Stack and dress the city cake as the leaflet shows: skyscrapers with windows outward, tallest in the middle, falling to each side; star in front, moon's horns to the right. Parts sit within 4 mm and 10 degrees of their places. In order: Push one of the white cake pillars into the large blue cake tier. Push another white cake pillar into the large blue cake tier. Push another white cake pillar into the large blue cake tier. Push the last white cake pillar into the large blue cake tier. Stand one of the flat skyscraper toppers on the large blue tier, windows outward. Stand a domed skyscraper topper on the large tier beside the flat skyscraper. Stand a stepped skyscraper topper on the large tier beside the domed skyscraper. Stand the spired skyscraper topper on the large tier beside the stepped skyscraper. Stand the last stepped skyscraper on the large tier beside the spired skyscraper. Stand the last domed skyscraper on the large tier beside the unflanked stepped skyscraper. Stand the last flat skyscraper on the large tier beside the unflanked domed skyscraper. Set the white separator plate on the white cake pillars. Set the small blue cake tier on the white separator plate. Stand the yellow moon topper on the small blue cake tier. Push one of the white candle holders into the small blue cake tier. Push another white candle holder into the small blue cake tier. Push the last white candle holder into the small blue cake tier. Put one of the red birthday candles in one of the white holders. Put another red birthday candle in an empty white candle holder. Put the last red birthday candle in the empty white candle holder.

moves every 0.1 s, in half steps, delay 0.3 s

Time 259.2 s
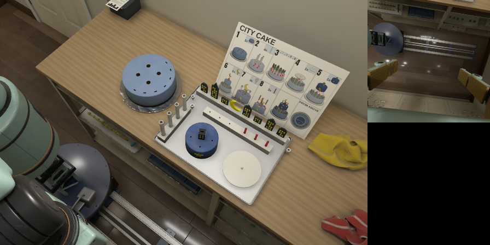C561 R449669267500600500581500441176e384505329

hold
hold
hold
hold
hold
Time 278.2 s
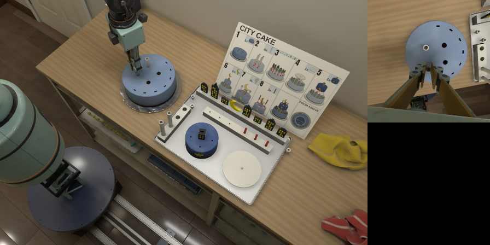C561 R449720437500600500555500416015e425521425

hold
R500500500500500500513
hold
hold
hold
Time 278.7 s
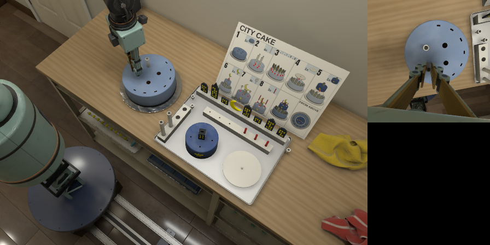C561 R449722438500600500555500416015e426522425

hold
hold
hold
hold
hold
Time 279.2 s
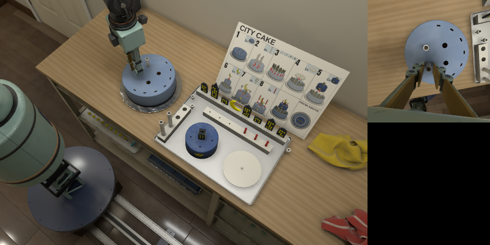C561 R449722438500600500555500416028e426522425

hold
R500480500
R502458498
R506444488500502500500
R517448475500506500500
R536456445500512500500
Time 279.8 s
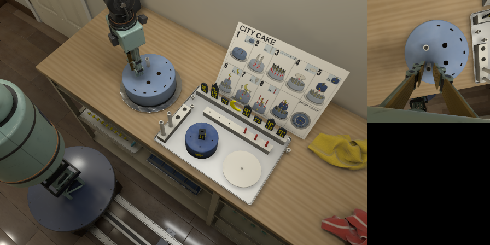C561 R449720438500600500555500416028e425521425

R553464414500516500506
R566478396498520502500
R570486391498522502500
R572494389496522500500
R570500387496520498500
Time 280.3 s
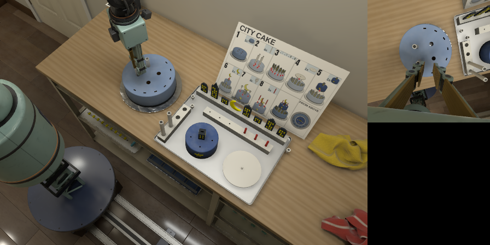C561 R456707427501600501549501413028e418512411

R568510395496520498500
R562516402494518498500
R549522424494514498500
R534526447494510498500
R519526469494506498500
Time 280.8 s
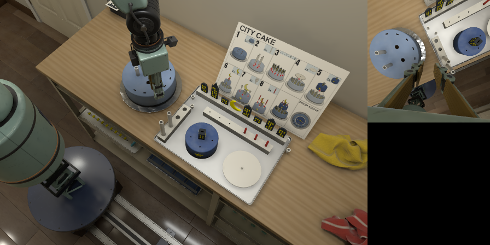C561 R474706398499600503531503405034e427514390

R509520486
R500510496
hold
R500500500498502498500
hold
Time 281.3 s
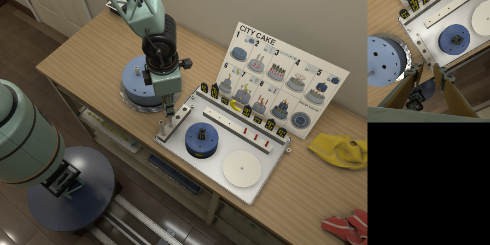C561 R482712386499600501523501403034e435519382

hold
R500518500
R498534500
R500546500
R500542500
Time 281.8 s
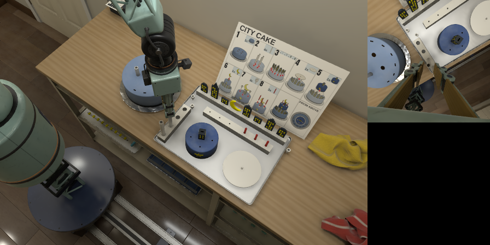C561 R482712386500600500523500403034e435519383

R500532500
R500520500
hold
hold
hold
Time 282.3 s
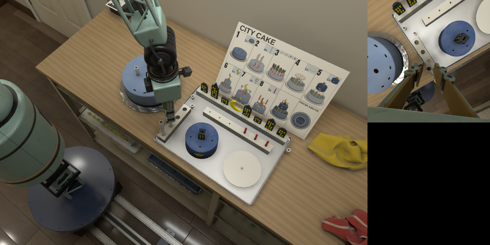C561 R482722386500600500522500403034e443526383

R500500500500500500479
hold
hold
hold
hold
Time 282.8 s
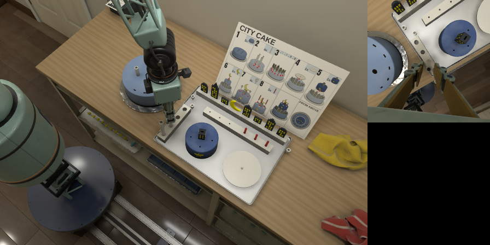C561 R482723386500600500522500403034e444527383

hold
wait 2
R500480500
R500458500
R498434502
R498422510
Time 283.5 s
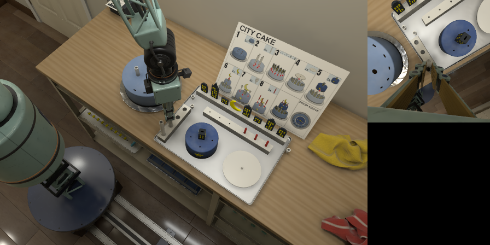C561 R482723386500600500522500403015e444527383

R490418540
R481422571
R476438601
R472454615
R469472625
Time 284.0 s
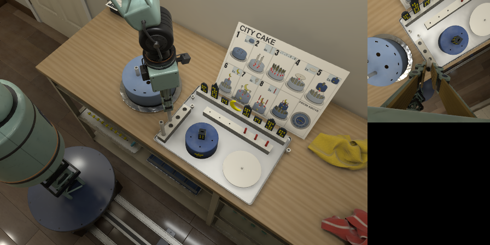C561 R481706389501600500522500403015e429515385

R469484627
R469494619
R472504607
R479516585
R486524561
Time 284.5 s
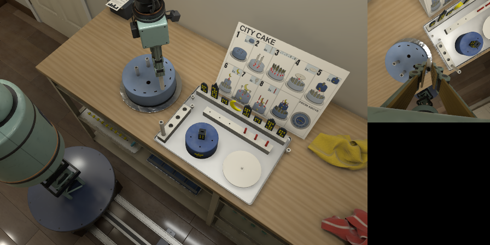C561 R474694418501600498522498403015e415509402

R491524534
R495520514
R498510504
hold
hold
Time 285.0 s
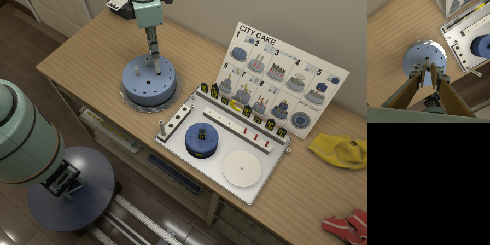C561 R469698438500600498522498403015e415511414

hold
R500502500
R502506500
R504510502
R506510502
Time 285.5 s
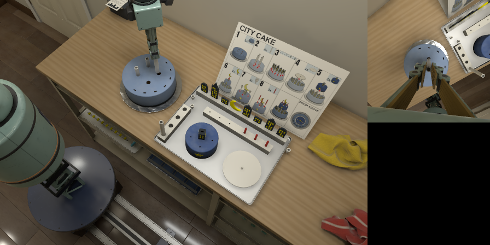C561 R469699438500600500522500403015e416512414

R502508502
R500506500
R500508500
R500510500
R500512500
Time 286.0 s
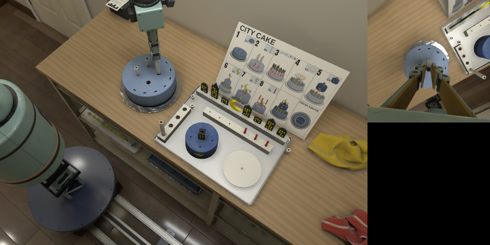C561 R470701439500600500522500403015e418513415

hold
hold
hold
hold
R500518500
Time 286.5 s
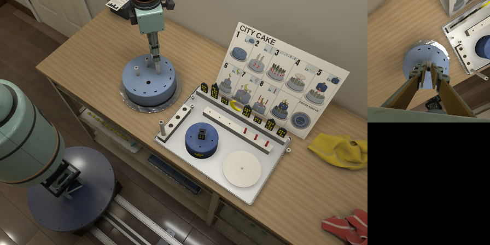C561 R470704439500600500522500403015e420515416

R500538500
R500554500
R500558500
R500554500
R500550500
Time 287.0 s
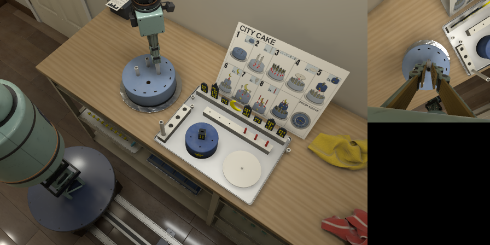C561 R470707439500600500522500403015e423517417

R498534500
R500520500
R498510500
hold
hold
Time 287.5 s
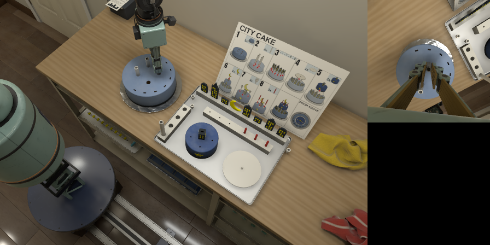C561 R470721439499600500522500403015e433526422

hold
R500500500500500500512
hold
hold
hold
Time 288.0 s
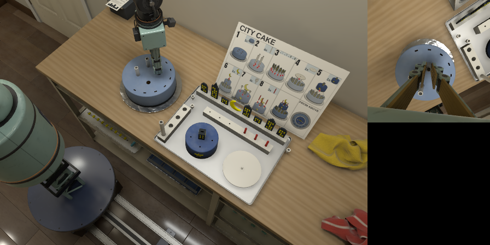C561 R470722439500600500522500403015e433526422

hold
hold
R500478500
R500456498
R501436486
R503432468500504500500
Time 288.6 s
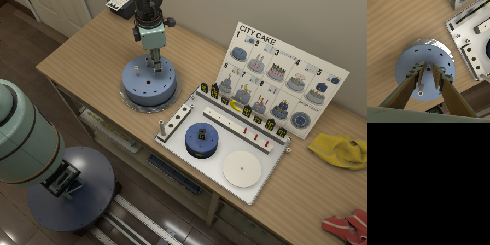C561 R470722439500600500522500403028e433526422

R507438430500512500500
R510452394500518502506
R513474374500520502500
R513488368498520502500
R511502366496522500500
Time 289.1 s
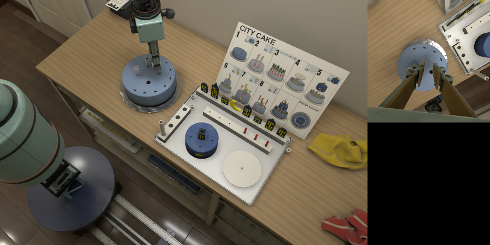C561 R470707432501600500519500402028e423515412

R513510366496522500500
R511518372496520500500
R510526384496518500500
R507532410494514500500
R504532436494510502500
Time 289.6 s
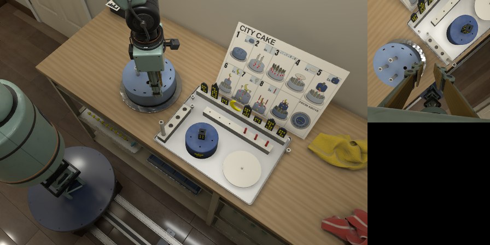C561 R473704398500600502500502400034e424512389

R501526464494506500500
R501522482494504500500
hold
hold
hold
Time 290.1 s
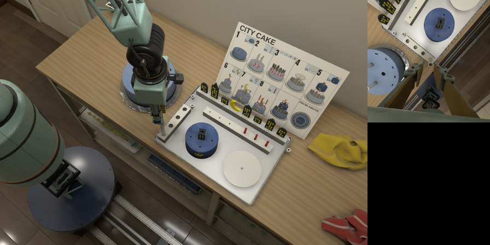C561 R475711377500600502488502401034e432517376

hold
R500518500
R500534500
R502546500
R500542500
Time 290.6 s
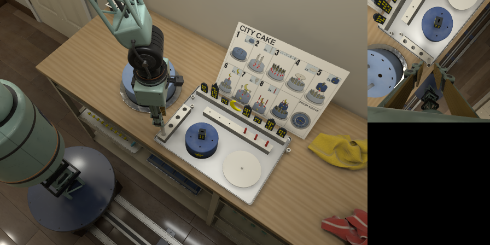C561 R475712376500600500488500401034e433517376

R500532500
R500520500
R500508500
hold
hold
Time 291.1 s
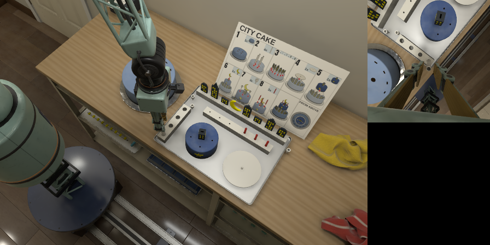C561 R475722376499600500488500401034e441524377

R500500500500500500480
hold
hold
hold
hold
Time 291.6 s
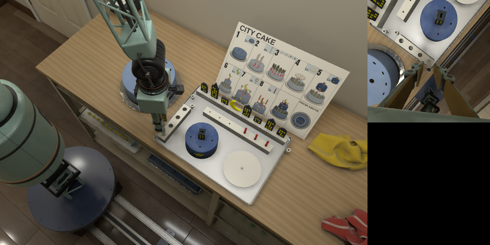C561 R475723377500600500488500401031e442525377

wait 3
R500480500
R500458500
R498434502
R496422508
R489418536
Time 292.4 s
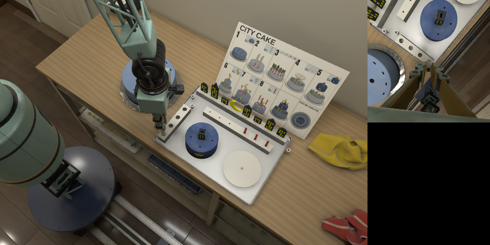C561 R475722377500600500488500401015e441524377

R477422569
R470438599
R464454613
R463470621
R461482623
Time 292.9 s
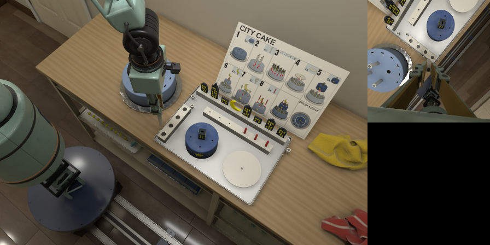C561 R473702384501600500488500401015e422511381

R463494617
R466506605
R473516583
R480522559
R489522532
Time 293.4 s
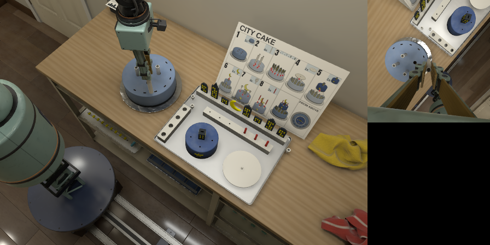C561 R463694414501600498488498401015e410505400

R495518514
R498512504
hold
hold
hold
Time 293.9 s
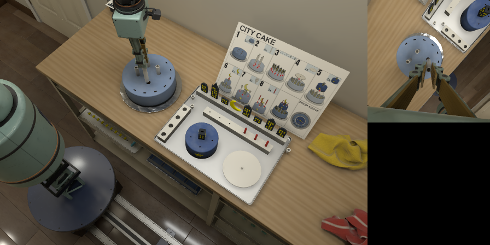C561 R459699428500600498488499401015e412508409

R502502500502500500500
R504506502
R504510502
R504510502
R502506500
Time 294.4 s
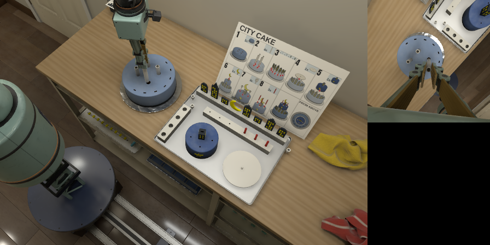C561 R459699428500600500488500401015e412508408

R500506500
R500510500
R500512500
R500510500500500500497
hold
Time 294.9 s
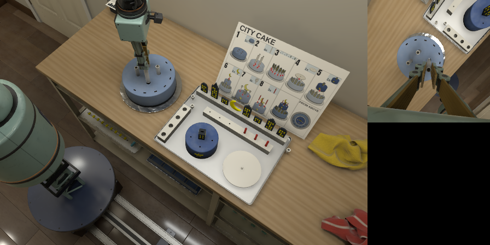C561 R460702428500600500488500401015e415510409

hold
hold
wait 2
R500520500
R500540500
R500558500
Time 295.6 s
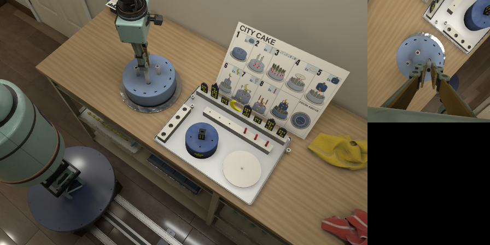C561 R460703428500600500488500401015e416511410

R500500500
hold
hold
hold
hold
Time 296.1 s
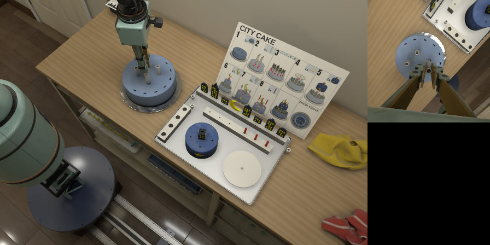C561 R460706428500600500488500401015e418512410

R500498500
R500496500
R500496498
R500498498498500500500
hold
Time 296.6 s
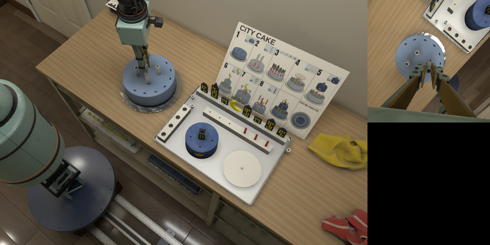C561 R460705428500600500488500401015e418512410

hold
hold
hold
hold
R500502500
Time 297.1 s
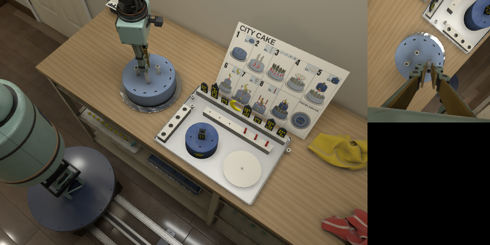C561 R460705428500600500488500401015e417512410

R502506500
R500510500
R500512500
R500512500
R500510500
R500506500
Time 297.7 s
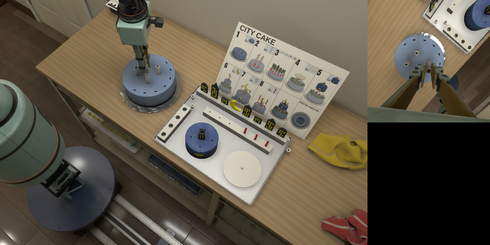C561 R460706428500600500488500401015e418512411

hold
hold
hold
hold
R500500498
hold
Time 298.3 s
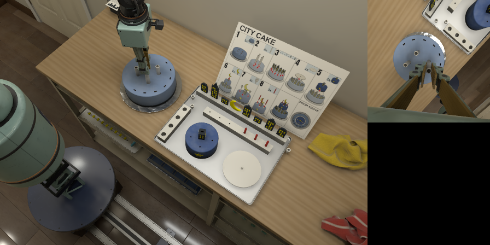C561 R460708428500600500488500401015e420514412

hold
R502500500
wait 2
R500516500
R500534500
R500548500
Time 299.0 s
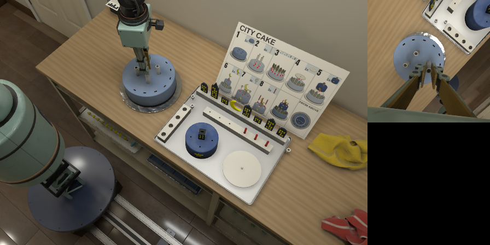C561 R460708428500600500488500401015e420514411

R500550500
R500548500
R500546500
R500534500
R500522500
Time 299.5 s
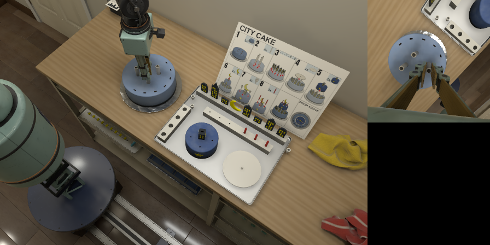C561 R460718428499600499488499401015e428520415

R500510500
hold
hold
R500500500500500500513
hold
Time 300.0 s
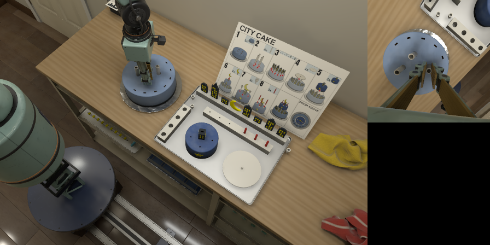C561 R460725428500600500488500401015e435526417

hold
hold
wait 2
R500478500
R502456500
R514434497500504500500
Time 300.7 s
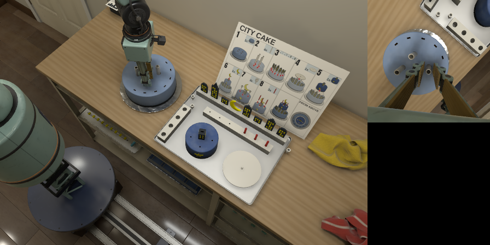C561 R460725428500600500488500401028e435526417

R536428491500508500500
R573432483500514500500
R603442476500520502500
R625460473500522502500
R629472469500524500493
